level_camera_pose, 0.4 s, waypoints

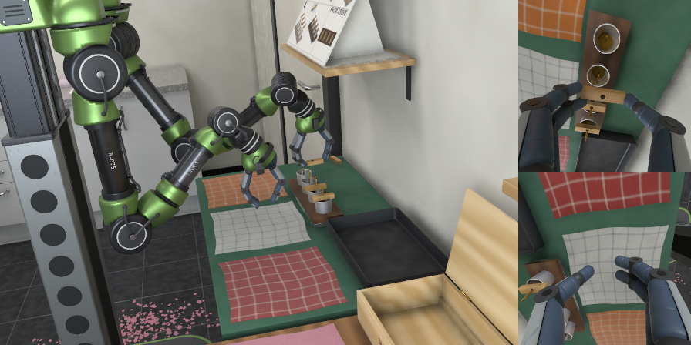R -43 578 1267, 3 100 1, -99 3 -13, 29, tips 0 -24 146, 12 22 147, -12 22 147. L 104 561 1482, 1 100 1, 95 -1 31, 54, tips 0 36 145, 12 -39 147, -12 -33 147. Base. Camera 695, -4 37 93, 100 10 0
R489644567503600501401503487029t500500500i500500500m500500500 L526640620501600501595499531054t500500500i500500500m500500500 B500500500

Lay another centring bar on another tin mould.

Rt500499500 L523640619500600500597500525040t500495499i500507499
